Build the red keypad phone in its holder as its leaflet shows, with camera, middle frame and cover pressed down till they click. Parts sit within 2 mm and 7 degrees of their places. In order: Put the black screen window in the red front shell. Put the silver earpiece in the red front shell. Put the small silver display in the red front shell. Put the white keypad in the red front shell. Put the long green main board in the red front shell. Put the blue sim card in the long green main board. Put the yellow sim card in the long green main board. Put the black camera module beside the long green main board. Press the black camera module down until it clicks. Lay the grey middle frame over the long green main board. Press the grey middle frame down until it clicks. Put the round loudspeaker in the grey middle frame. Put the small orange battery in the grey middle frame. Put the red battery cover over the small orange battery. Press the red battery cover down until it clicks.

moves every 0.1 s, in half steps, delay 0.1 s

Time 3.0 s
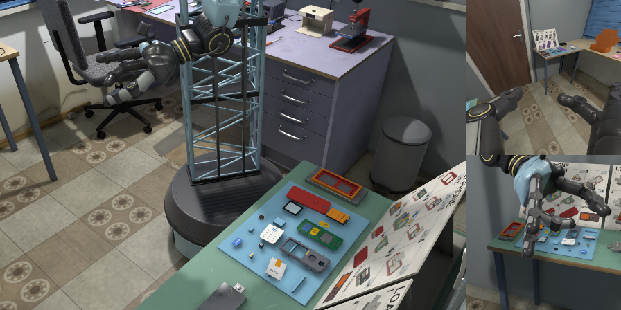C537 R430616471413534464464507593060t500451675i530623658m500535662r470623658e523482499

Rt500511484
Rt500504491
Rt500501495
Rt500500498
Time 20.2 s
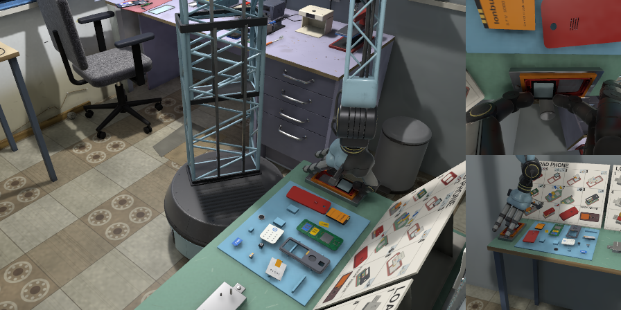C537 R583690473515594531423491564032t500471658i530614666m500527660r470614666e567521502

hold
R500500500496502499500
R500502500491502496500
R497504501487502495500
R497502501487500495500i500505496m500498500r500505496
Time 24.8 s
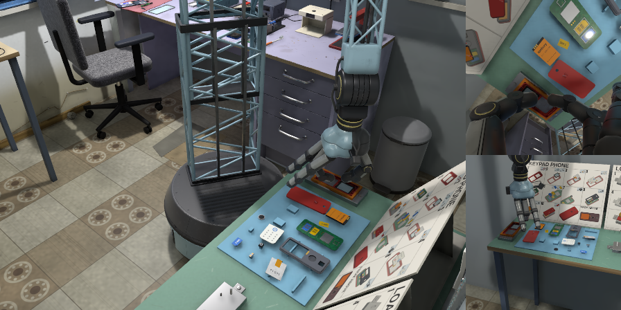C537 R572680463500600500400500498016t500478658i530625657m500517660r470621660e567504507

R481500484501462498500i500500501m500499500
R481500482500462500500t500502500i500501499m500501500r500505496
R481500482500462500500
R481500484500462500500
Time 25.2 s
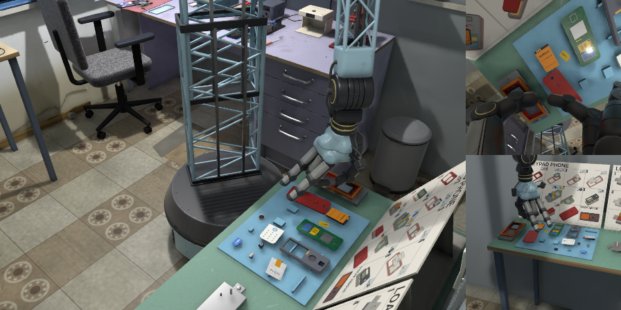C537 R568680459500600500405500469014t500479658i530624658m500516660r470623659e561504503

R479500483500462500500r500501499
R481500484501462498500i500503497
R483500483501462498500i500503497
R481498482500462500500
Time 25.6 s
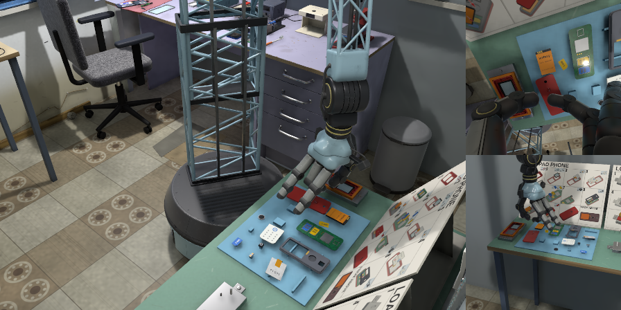C537 R564680455500600500417500444014t500480658i530620661m500517660r470625657e555504500

R481498484498462499500i500503497
R482500485498462499500i500503497
R479500481500462500500i500503497
R481500482501462498500i500507494
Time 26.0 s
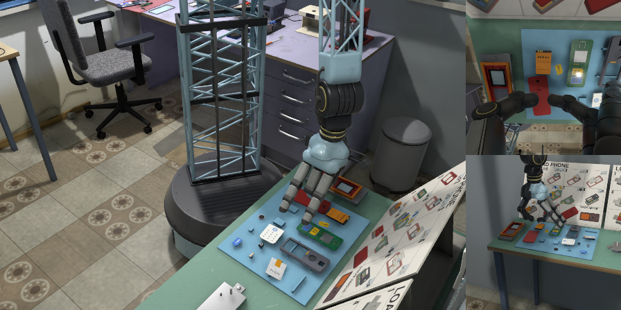C537 R559680451500600500439500420014t500480658i530617663m500517660r470625657e547505496

R481500484501462498500
R479500483500462500500
R481498482500462500500
R483498483500462500500i500501499
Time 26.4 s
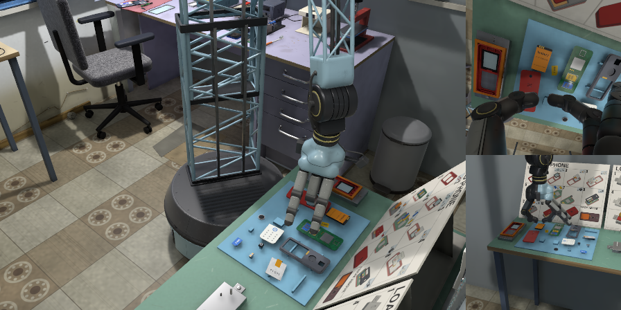C537 R555680448500600500461500408014t500480658i530624657m500517660r470625657e541505494

R479500483500462500500
R481500484500462500500e458506486
R481500482500462500500e455508485
R481500482501462498500e462508487
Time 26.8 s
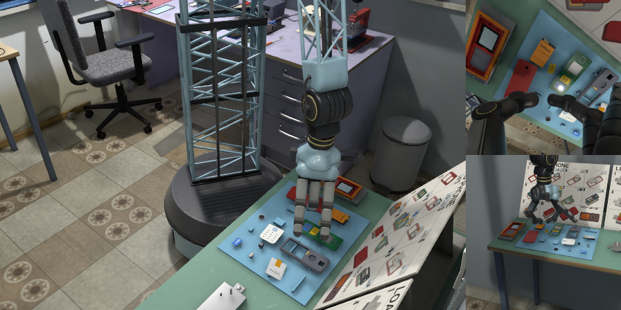C537 R551679444500600500489500401014t500480658i530625657m500517660r470625657e534506491

R481500484501462498500e468508490
R481500484500462500500e465506491
R481500484498462499500e465506491
R479500481498462499500
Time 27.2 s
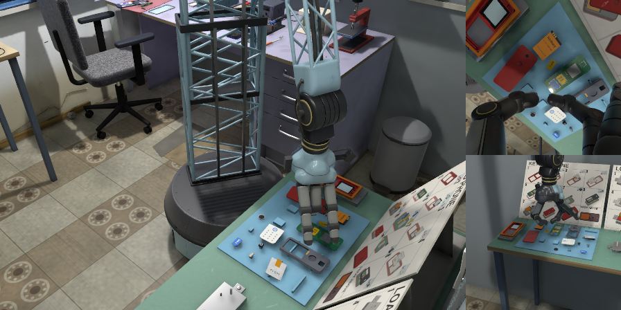C537 R547680440500600500521500402014t500480658i530625657m500517660r470625657e525508489

R481500482500462500500
R481498482500462500500
R482500485500462500500
R479500483500462500500
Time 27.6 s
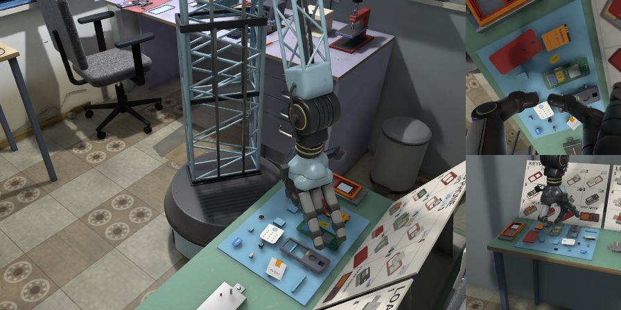C537 R543680437500600500544500410014t500480658i530625657m500517660r470625657e519509487

R481500482501462498500
R481500482501462498500
R481500484500462500500
R481498482498462499500
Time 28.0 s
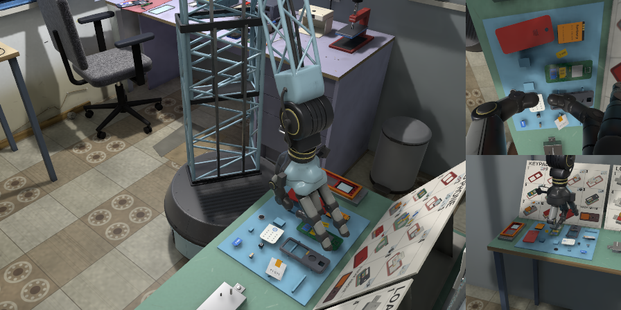C537 R539680433500600500568500426014t500480658i530625657m500517660r470625657e511511486

R483498483498462499500
R479500483500462500500
R481500484500462500500
R481500482500462500500
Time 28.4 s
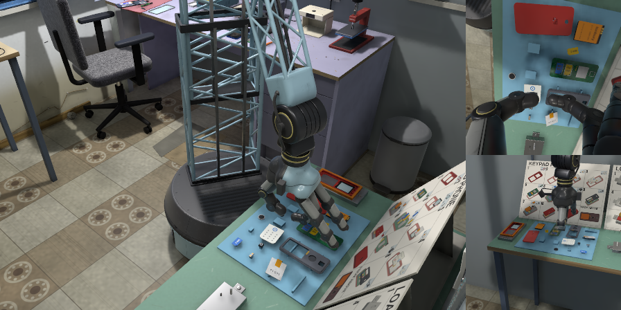C537 R535679430500600500586500449014t500480658i530625657m500517660r470625657e504513485

R481500482500462500500
R481500484500462500500
R481500482500462500500
R481500482498462499500
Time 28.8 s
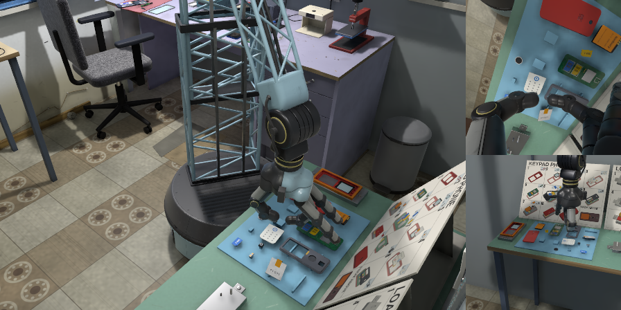C537 R531679426500600500597500475014t500480658i530625657m500517660r470625657e497516484

R481500484501462498500
R481500484500462500500
R481500482500462500500
R483500483498462499500
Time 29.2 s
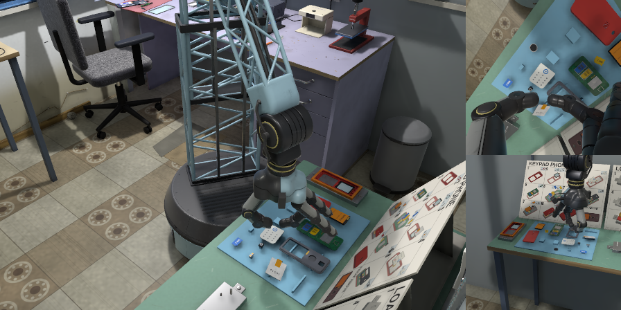C537 R527680422500600500600500503014t500480658i530625657m500517660r470625657e490520484

R481500482498462499500e461520502
R479500483500462500500e465522501
R481500484500462500500
R485500483500462500500
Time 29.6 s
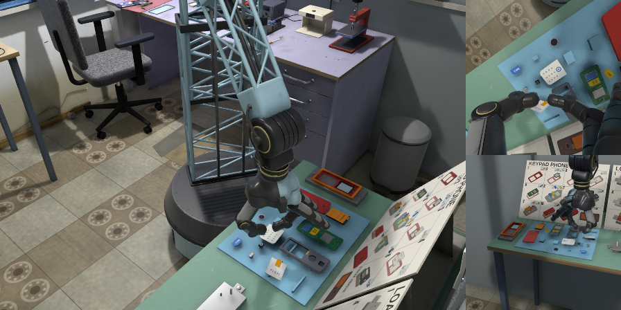C537 R523680419500600500595500531014t500480658i530625657m500517660r470625657e483524484

R484502485500462500500
R482504485500462500500
R482508485498462499500
R483516483498464499500
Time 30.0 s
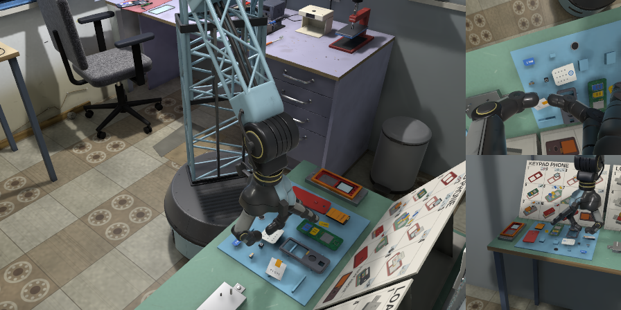C537 R520680415500600500582500557014t500480658i530625657m500517660r470625657e479528485

R479526481498468499500
R481528484497476501500
R487526489497484501500
R496514494497492501500
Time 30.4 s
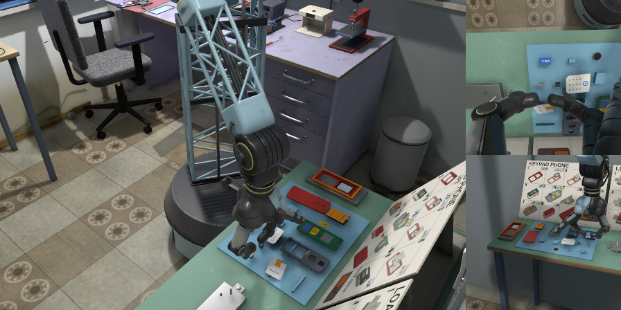C537 R515686412499600499567501574014t500480658i530625657m500517660r470625657e476536485

hold
hold
R500500500500500500500
hold
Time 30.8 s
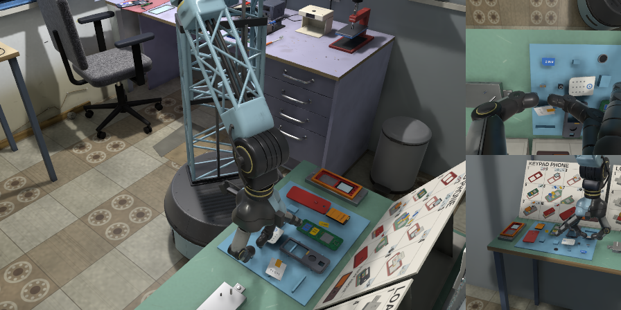C537 R515687411499600499566502575014t500480658i530625657m500517660r470625657e476536485

hold
hold
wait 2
R499510502
R497522503502500501500
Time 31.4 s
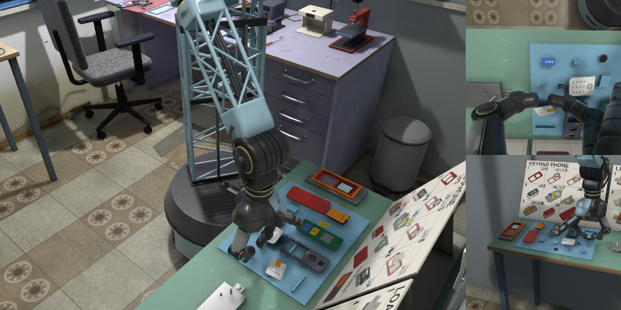C537 R515687411499600499567501575014t500480658i530625657m500517660r470625657e476537485

R497526503
R497522501503500499500
R500516500
R500514500
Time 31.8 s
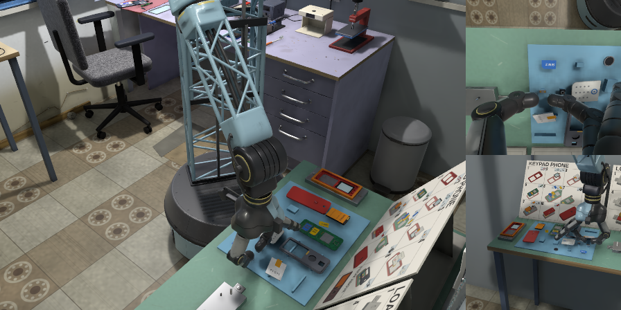C537 R515692412499600501567500575014t500480658i530625657m500517660r470625657e476541484

hold
hold
Rt500502500m500498500
Rt500505500m500495500
hold
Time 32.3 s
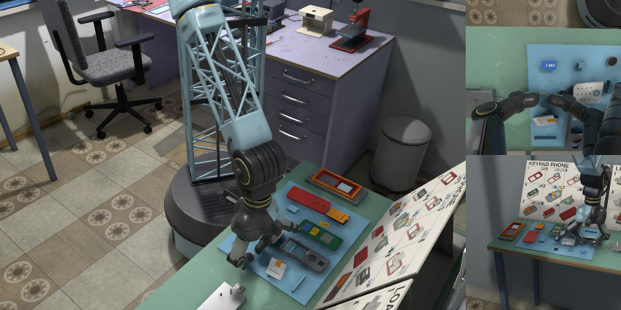C537 R515693412500600501566500575013t500480658i530625657m500517660r470625657e476543484

Rt500505500m500495500
Rt500501500m500499500
Rt500499499i500499501m500499499r500498501
Ri500498502r500497502
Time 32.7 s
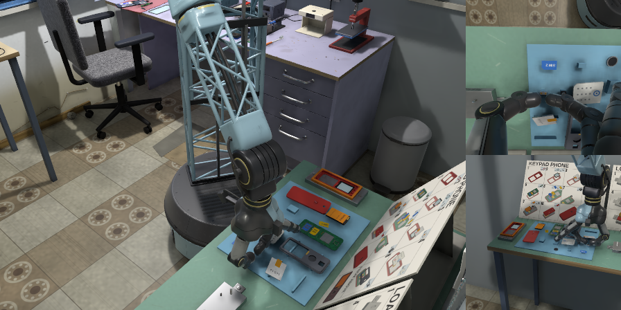C537 R515693412500600500566500575006t500484659i530625657m500514661r470625657e476543484

Rr500497502
Rt500501499m500498499r500498502
Rt500501500
hold
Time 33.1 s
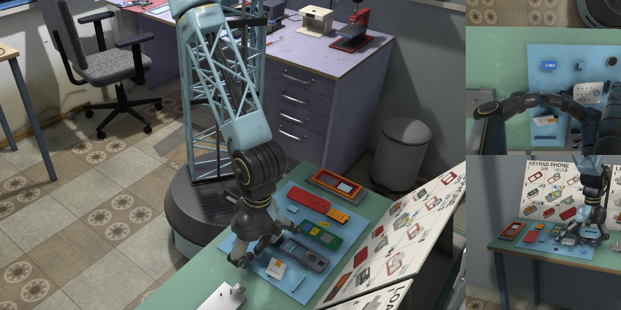C537 R515693412500600500566500575007t500483658i530623659m500513660r470621659e476543484

hold
R501488503500502500500
R503472503500504500500m500499500
R512452509500514500500e495454502
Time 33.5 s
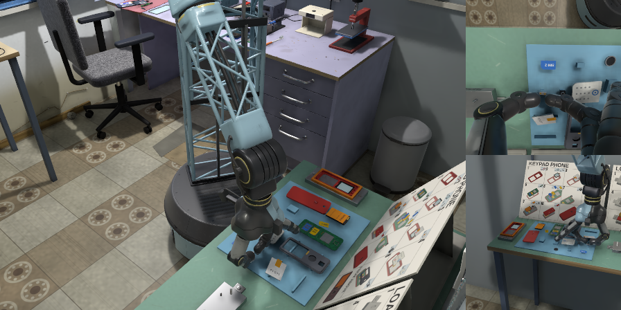C537 R515690412500600500567500574007t500483658i530623659m500513660r470621660e476540484

R521446517500524500500
R526458521500532500500
R526478521500536500500
R526492523500538500500
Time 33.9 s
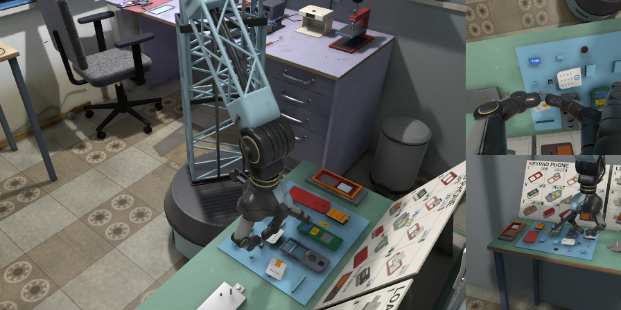C537 R520682416500600500582501558007t500483658i530623659m500513660r470621660e479529484

R526496521501538498500
R529498524503538499500
R531498525502538501500
R531500525502536501500
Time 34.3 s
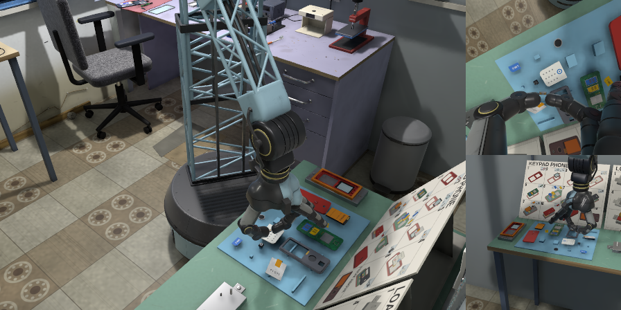C537 R526681421500600500595500532007t500483658i530623659m500513660r470621660e485524484

R531500525500536500500
R529500524500538500500
R531498525500538500500
R530500527502538501500
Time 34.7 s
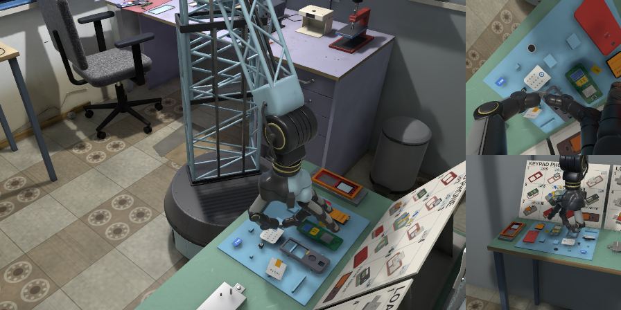C537 R532682425500600500600500508007t500483658i530623659m500513660r470621660e491521484

R529498524502538501500e536484501
R529500524502538501500e536488501
R529500524500538500500e540484503
R531500525500538500500e546484503
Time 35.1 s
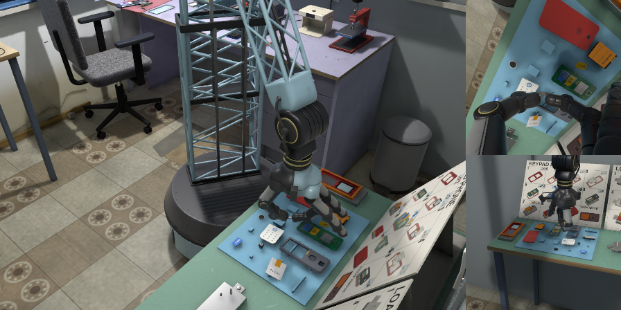C537 R538682430500600500598500480007t500483658i530623659m500513660r470621660e499518484

R531498525500538500500e542484503
R531500525500538500500
R530500527502538501500
R531500525502536501500
